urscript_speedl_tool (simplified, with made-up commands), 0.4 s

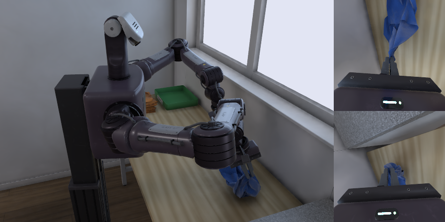R 290 677 825, 37 93 3, -92 37 -11, 6. L 270 676 1113, 37 93 2, -93 37 -7, 2. Base. Camera 892, -1 45 89, 100 1 0

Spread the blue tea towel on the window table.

right: speedl(in_tool([0.003, 0.004, -0.006, 0.01, 0.00, 0.10]), a=5)
right: rq_move(245)
left: speedl(in_tool([0.000, 0.002, -0.005, 0.00, 0.01, 0.02]), a=5)
left: rq_move(254)
set_base([0.000, 0.000, 0.000])
